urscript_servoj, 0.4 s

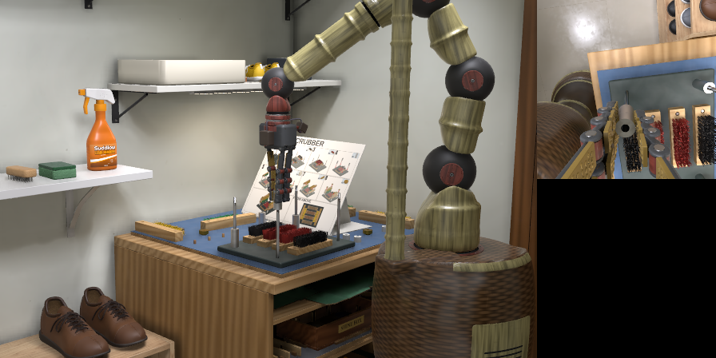R joints -59 -10 27 109 0 54 -50, 251 365 197, -1 0 -100, 95 31 -1, 19. Torso joints 198. Base. Camera -1406 1107 541, 91 -39 -17, -40 -92 1
servoj([-1.0215, -0.1740, 0.4794, 1.9057, 0.0087, 0.9351, -0.8740])
rq_move(217)
set_torso([0.198])
set_base([0.000, 0.000, 0.0000])

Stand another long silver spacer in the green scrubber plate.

servoj([-1.0202, -0.1667, 0.4919, 1.9105, 0.0096, 0.9098, -0.8759])
rq_move(232)
set_base([0.000, 0.000, -0.0001])
